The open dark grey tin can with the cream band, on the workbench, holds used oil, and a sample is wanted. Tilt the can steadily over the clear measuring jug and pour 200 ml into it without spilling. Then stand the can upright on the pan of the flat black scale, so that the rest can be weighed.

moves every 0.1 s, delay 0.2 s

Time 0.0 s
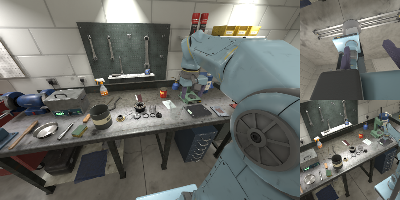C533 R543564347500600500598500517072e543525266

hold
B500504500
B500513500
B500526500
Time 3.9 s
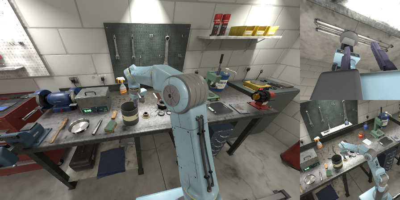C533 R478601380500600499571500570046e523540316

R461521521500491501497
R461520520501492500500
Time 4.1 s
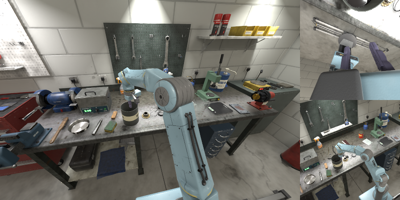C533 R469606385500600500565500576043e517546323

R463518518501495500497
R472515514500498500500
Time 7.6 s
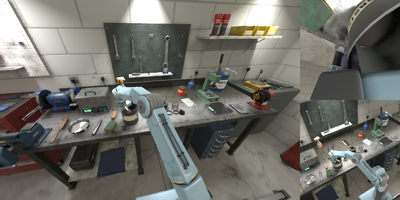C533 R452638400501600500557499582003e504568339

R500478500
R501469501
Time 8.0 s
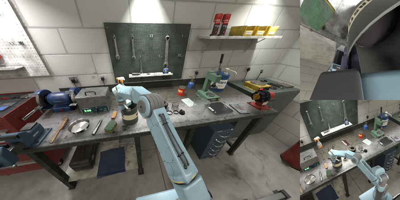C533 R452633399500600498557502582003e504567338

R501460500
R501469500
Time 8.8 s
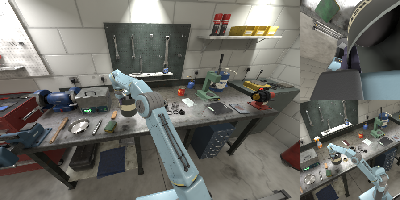C533 R452612399499600499557501582003e503565335

B500499500
R500497500503500499500 B500495500
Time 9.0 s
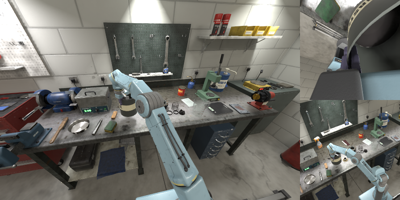C533 R452612399499600499557502582003e503565335

B500488500
B500479500
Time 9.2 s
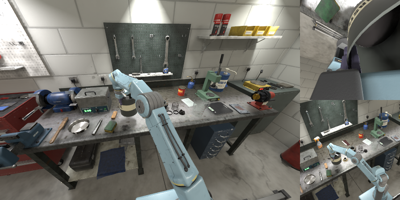C533 R452612399499600499557501582003e504564335

B500470500
B500462500
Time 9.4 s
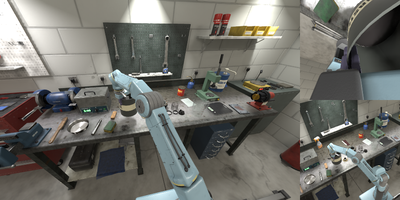C533 R452612399499600500557501582003e505564335

R502497501502500499500 B500455499
B500450499
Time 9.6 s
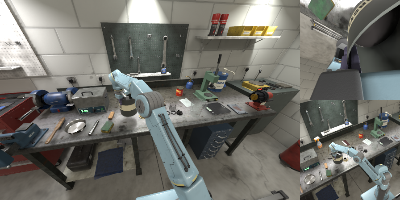C533 R452612399499600500557501582003e506564335

R501497500 B501444500
B501441500
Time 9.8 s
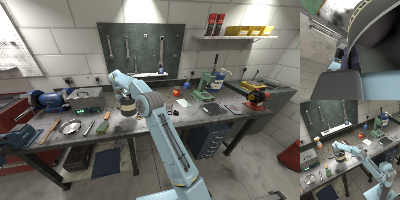C533 R453612399500600500557500582003e507564336

B500436500
B500434499
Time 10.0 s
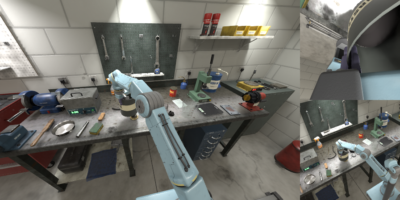C533 R452612399500600500557500582003e507564335

B500434499
B500434499
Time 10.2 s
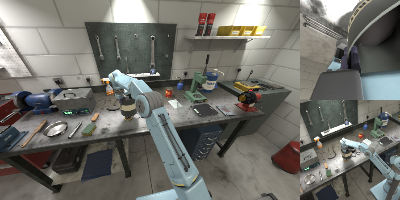C533 R452612399499600500557500582003e507564336

B501436500
B501437500
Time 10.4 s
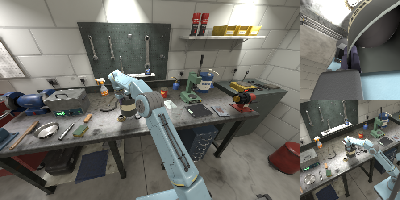C533 R452612399500600500557500582003e507564336

B500441500
B500445500
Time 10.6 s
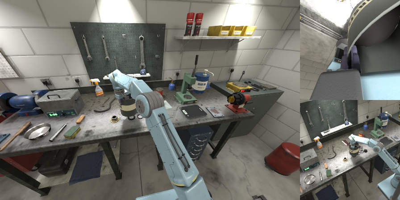C533 R452612399499600500557501582003e506564335

B500450499
R500497500502500498500 B500458499
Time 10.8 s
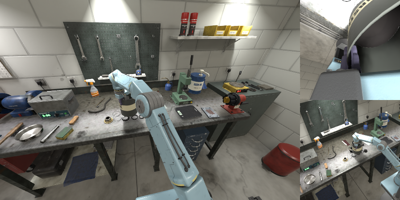C533 R452612399500600500557500582003e506564336

B501465500
R499497500 B501473500
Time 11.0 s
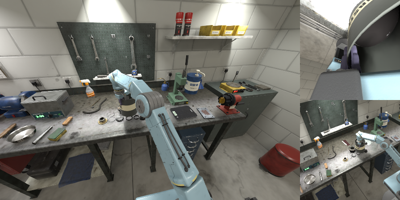C533 R452612399500600500557500582003e505564335

B500482500
B500490500
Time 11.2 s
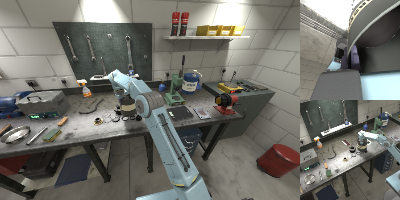C533 R452612399500600500557500582003e504564335

hold
hold
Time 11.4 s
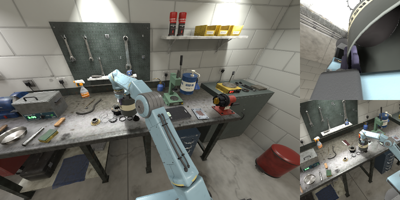C533 R452612399500600500557500582003e503564335

hold
hold
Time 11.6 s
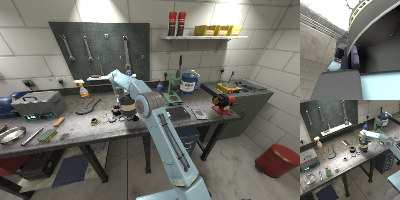C533 R452612399500600500557500582003e503564335

hold
R501496498501502500500
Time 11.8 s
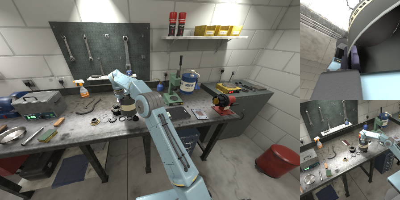C533 R452612399500600500557500582003e503564335

R503494497500504501500
R506491496498507501500
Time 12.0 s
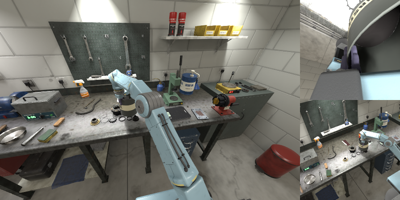C533 R452612399500600500557500582003e503564335

R507490495497509502500
R507489495497511504500
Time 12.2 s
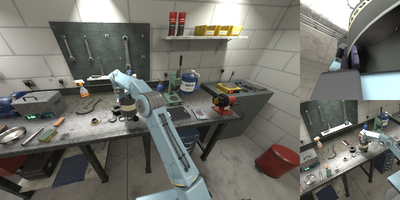C533 R453611398498600498560503580003e504563335

R508487495496513505500
R508487496496514505500
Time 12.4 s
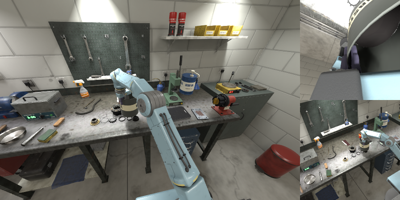C533 R454609397495600494566508575003e507561335

R507488497496515506500
R506488499496515506500
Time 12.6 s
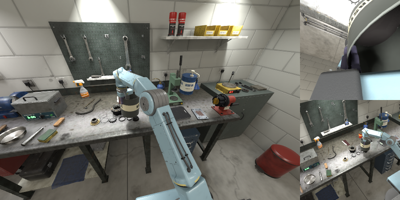C533 R456607396489599490573514567003e510560334

R506487501496515506500
R504489503497514506500
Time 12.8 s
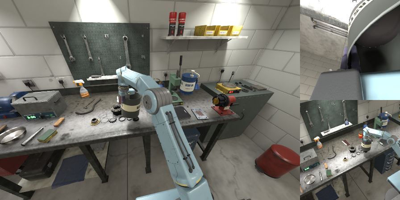C533 R457605396482598488579521557003e513558334

R504489504498514507500
R504489506498515507500
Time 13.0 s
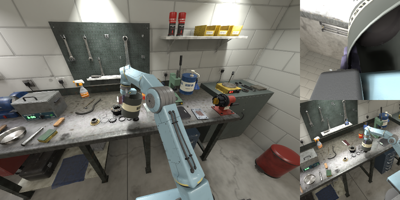C533 R458603396477596487583526549003e514557334

R505490508498515507500
R505491510498515507500
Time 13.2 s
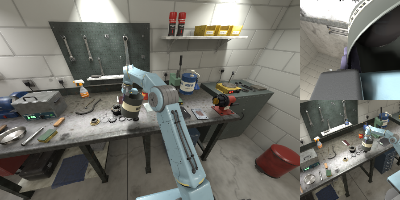C533 R459601397468594488586534537003e518555333

R506491511498514508500
R506491513499514508500
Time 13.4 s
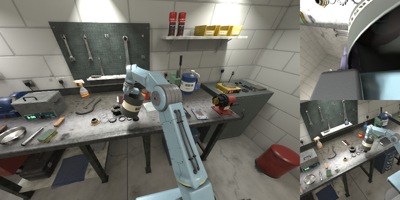C533 R460600399460591490588541525003e521554333

R507492516499515508500
R508493517500515508500
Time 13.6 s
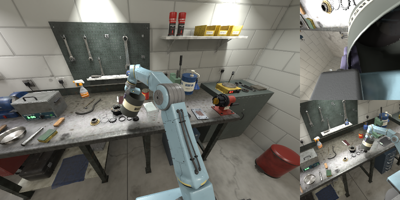C533 R461598402453588493587548515003e524553333

R509493518500515508500
R510493520501514508500
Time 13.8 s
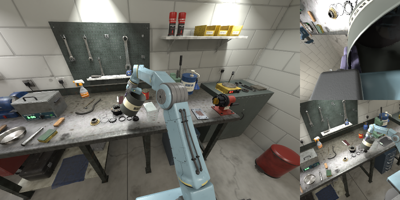C533 R462597406447584498584553505003e526552333

R510494522501514508500
R512495522501514508500
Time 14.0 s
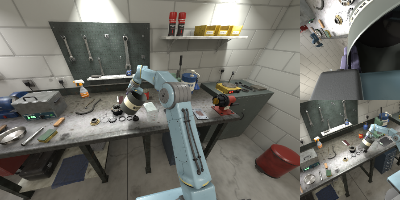C533 R464596410441581505581559495003e528552333

R513495522502514507500
R514495521502513507500
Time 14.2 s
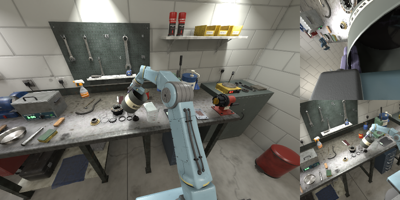C533 R466595415436576512575565488003e531552333

R514496520502512507500
R514497520503511506500
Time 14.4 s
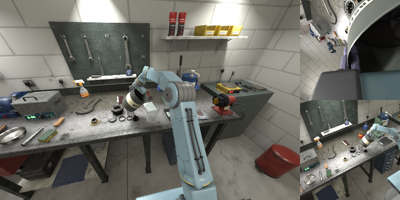C533 R469595420434572521570569481003e533552334

R514497519503510505500
R514497517503510505500
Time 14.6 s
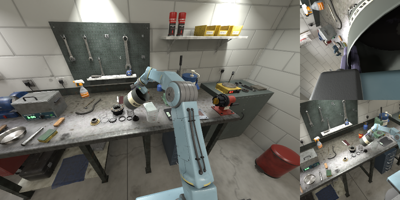C533 R472595425432568528563573476003e534552334

R514497515503509505500
R512497513502508504500
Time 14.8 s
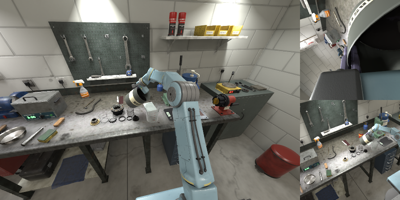C533 R475594429432565534559576473003e536552334

R512498513502507503500
R510498510502505503500
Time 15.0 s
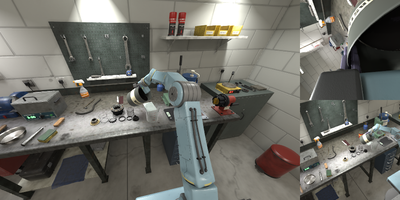C533 R477594432432561540554579471003e537552335

R508498507502504503500
hold
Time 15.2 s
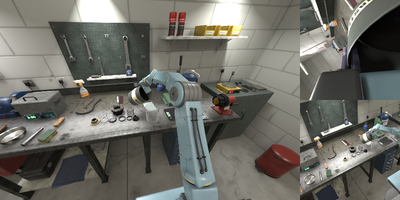C533 R480594435433559545550581469003e538553335

hold
hold
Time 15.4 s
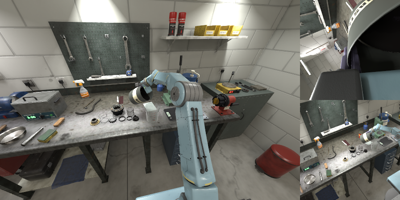C533 R481594437433557547548582469003e539553335

R501497499500500501500
hold
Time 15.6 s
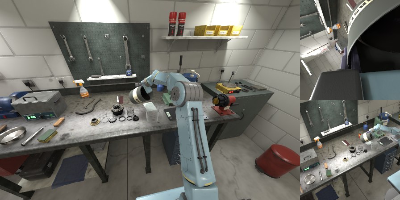C533 R481594437433557547548582469003e539553335

hold
hold
